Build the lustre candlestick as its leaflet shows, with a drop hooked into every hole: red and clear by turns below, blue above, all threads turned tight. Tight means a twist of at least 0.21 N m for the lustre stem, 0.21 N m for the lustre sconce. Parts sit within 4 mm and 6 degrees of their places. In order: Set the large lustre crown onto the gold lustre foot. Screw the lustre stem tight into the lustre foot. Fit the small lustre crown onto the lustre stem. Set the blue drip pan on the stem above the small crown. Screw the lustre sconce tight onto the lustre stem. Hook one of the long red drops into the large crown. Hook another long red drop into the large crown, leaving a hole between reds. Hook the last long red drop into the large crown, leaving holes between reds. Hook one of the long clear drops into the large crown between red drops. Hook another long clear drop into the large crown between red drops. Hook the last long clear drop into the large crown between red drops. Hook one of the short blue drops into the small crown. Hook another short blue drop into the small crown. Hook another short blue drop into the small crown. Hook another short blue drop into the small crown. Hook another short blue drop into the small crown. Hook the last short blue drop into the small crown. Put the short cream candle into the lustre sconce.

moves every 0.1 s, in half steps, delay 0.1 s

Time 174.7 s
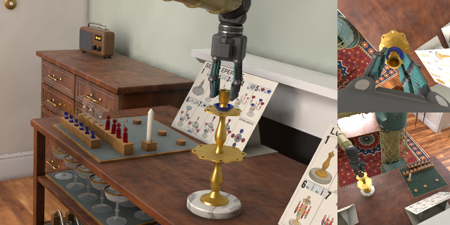C515 R544579609500600500598500481040e461503525

R500500500500400500500e498508496
R500502500500400500500
R498502500500400500500
R498500502500400500500
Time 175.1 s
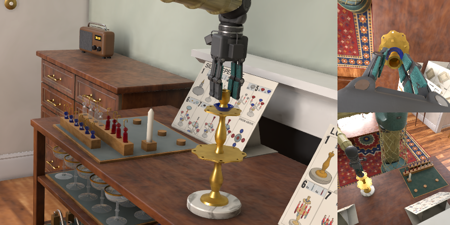C515 R545579609500600500584500554040e461504525

R498500502500400500500
R498500502500400500500
R498500502500402500500
R498502502500402500500
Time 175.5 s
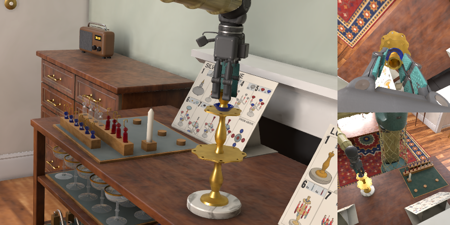C515 R544579609500600500524500597040e461504525

R498502502500400500500
R498500502500414500500e498506496
R498500502500454500500
hold
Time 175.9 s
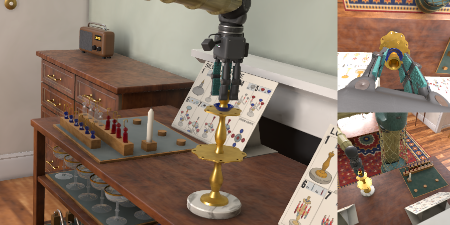C515 R544579609500600500459500591040e461505524

hold
R500500502500502498460
hold
R498500500500500500500
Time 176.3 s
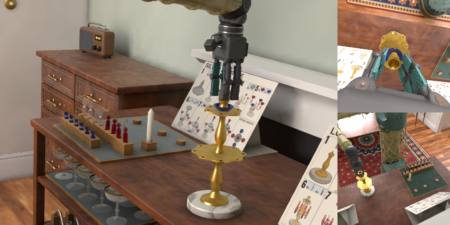C515 R544579609501600500458500591033e461505524

hold
R498500500500516500500
R498500500500554500500
R498500500500586500500
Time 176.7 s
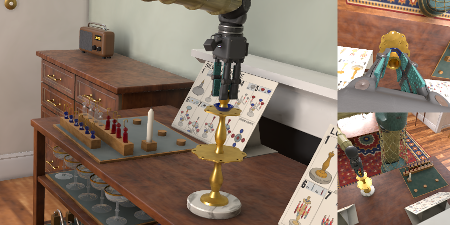C515 R545579610501600501467500595026e461505525

R498500500500598500500
R498500500500602500500
R498500500500602500500
R498500500500600500500e498498498
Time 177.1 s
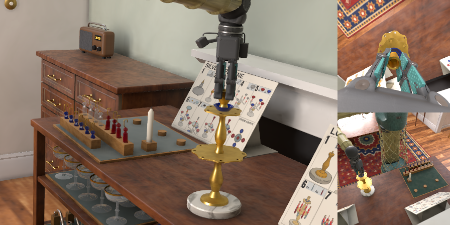C515 R545579610501600500539499592026e461504525

R498500498500600500500
R498500498500602500500
R498500498500602500500
R498500498500602500500
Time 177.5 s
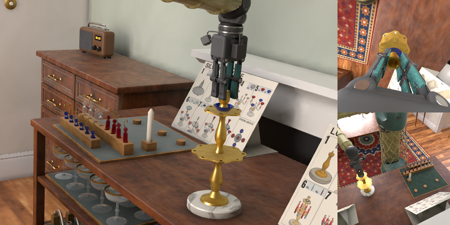C515 R545579610501600500592499540026e461503525

R498500498500600500500e498498498
R496500498500600500500
R496500498500602500500
R496500498500602500500
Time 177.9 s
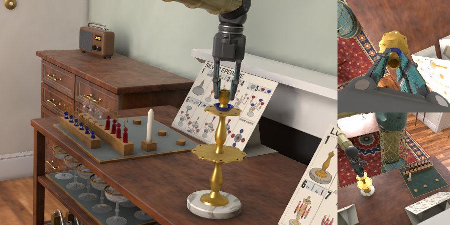C515 R545579610500600500594500466026e461503525

R496500498500600500500
R496500498500600500500e498502496
R496500498500602500500
R496500498500602500500
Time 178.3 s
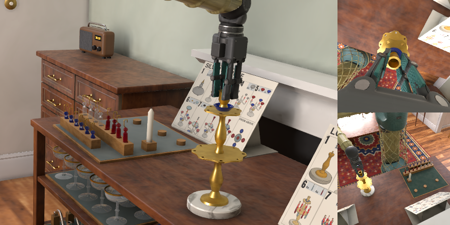C515 R545579610501600500545500411026e461503525

R496500498500600500500
R496500498500600500500
R496500498500600500500
R496498498500602500500
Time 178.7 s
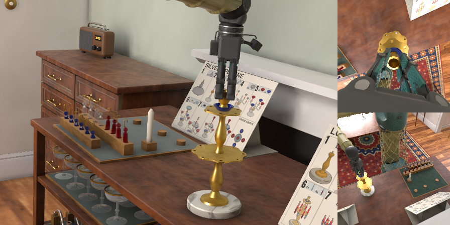C515 R545579610501600500471500404026e461501526

R496498498500596500500
R496498500502576500500
R496498500502560500500
R496498500500548500500e498502496
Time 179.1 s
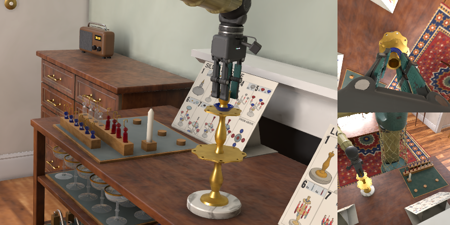C515 R545579610500600500420500440026e461500526

R496498500500540500500
R496498500500534500500
R496498500500528500500
R496498498500520500500
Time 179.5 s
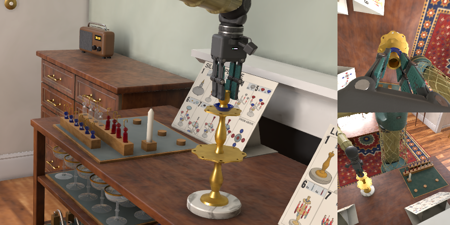C515 R545579610500600500407500463026e461501526

R496498498500512500500
R498500502500498500500
hold
hold
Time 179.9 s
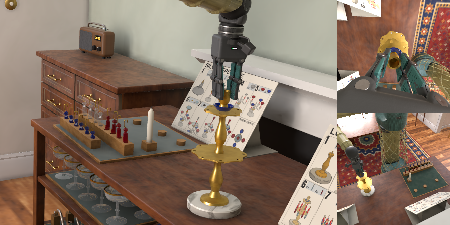C515 R545579610500600500405500468026e461500526

hold
hold
R498496500500510500500
R498496500500524500500
R498500502500500500500
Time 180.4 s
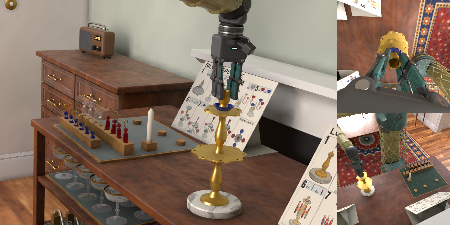C515 R545579610500600500404500471026e461500526

hold
hold
hold
hold
R498500502500500500500
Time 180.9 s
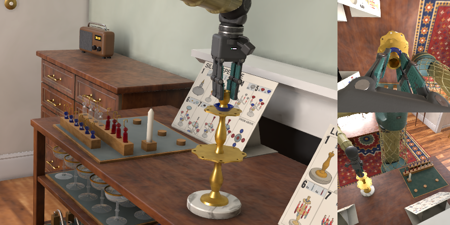C515 R545579610500600500405500470026e461500526

R498496502500512500500
R498496502500524500500
R498500502500498500500
hold
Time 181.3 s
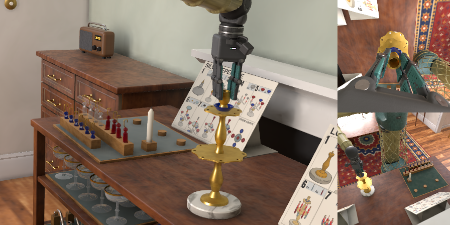C515 R545579610500600500403500474027e461500526

hold
hold
hold
R498496502500512500500
R498496502500524500500
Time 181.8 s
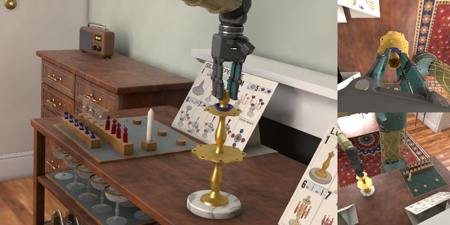C515 R545579610500600500404500473026e461500526

R498500502500500500500
hold
hold
hold
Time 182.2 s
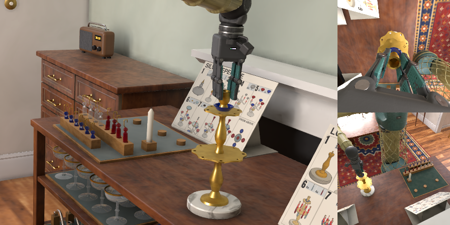C515 R545579610500600500403500476026e461500526

hold
R498500502500500500500
R498496502500512500500
R498496502500524500500
R498500502500498500500
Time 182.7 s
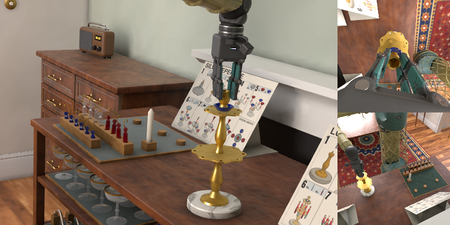C515 R545579610500600500402500482026e461500526

hold
hold
hold
hold
R498496502500512500500
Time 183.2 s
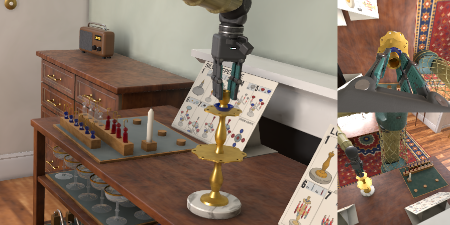C515 R545579610500600500403500478026e461500526

R498496502500526500500
R498500502500500500500
hold
hold
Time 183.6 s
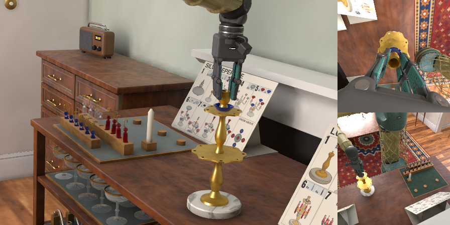C515 R545579610500600500402500481027e461499526

hold
hold
R498500502500500500500
R498496502500512500500
R498496502500524500500
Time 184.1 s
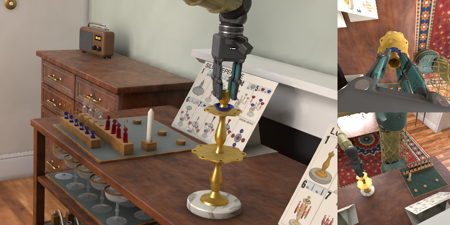C515 R545579610500600500402500483026e461499526

R498500502500498500500
hold
hold
hold
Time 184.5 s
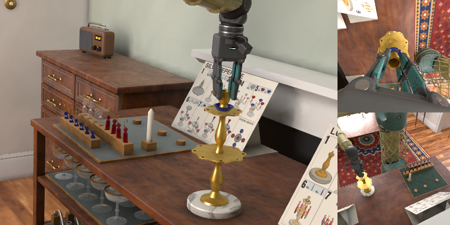C515 R545579610500600500402500483026e461499526

hold
R498498502500512500500
R498496502500524500500
R498500502500500500500
hold
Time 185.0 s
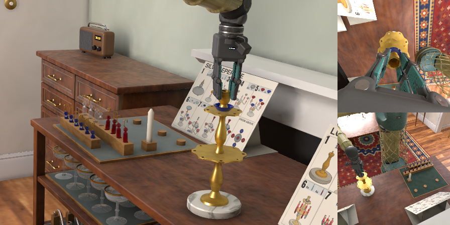C515 R545579610500600500401500489027e461499526

hold
hold
hold
R498496502500510500500
R498496502500524500500
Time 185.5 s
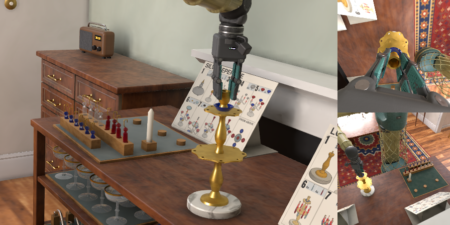C515 R545579610500600500401500486026e461499526

R498500502500500500500
hold
hold
hold
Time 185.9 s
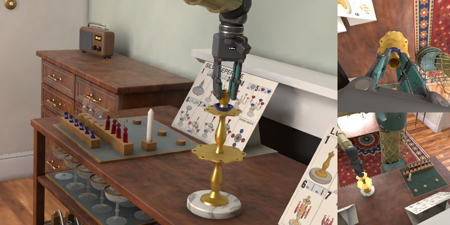C515 R545579610500600500401500488026e461499526

hold
R498496502500510500500
R498496502500524500500
R498500502500500500500
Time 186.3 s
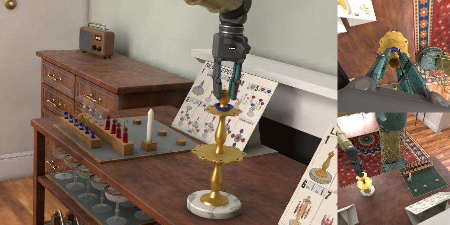C515 R545579610500600500400500494027e461498526

hold
hold
hold
hold
R498496502500510500500
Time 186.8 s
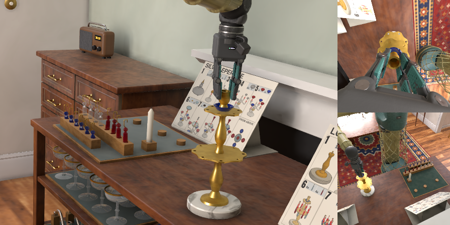C515 R545579610500600500400500490026e461498527

R498496502500524500500
R498500502500500500500
hold
hold
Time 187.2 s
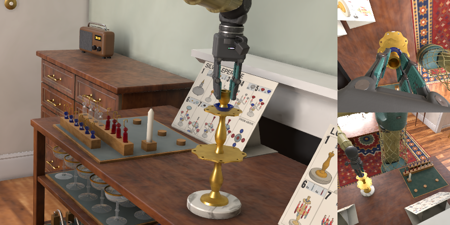C515 R545579610500600500400500493027e461498527

hold
hold
R498496502500510500500
R498496502500524500500
R498500502500500500500
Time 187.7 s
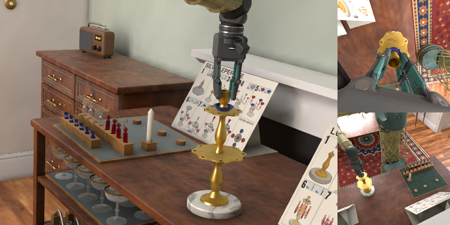C515 R545579610500600500400500499027e461498527

hold
hold
hold
hold
R498496502500512500500
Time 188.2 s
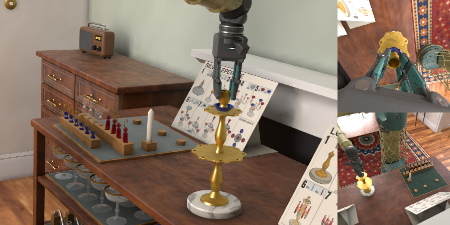C515 R545579610500600500400500495026e461498527

R498496502500524500500
R498500502500498500500
hold
hold
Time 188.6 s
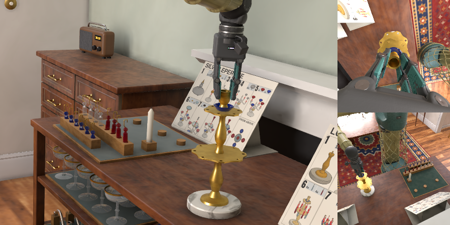C515 R545579610500600500400500497027e461498527

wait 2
R498498502500502500500
R498496502500506500500
R498496502500510500500
R498496502500512500500
hold
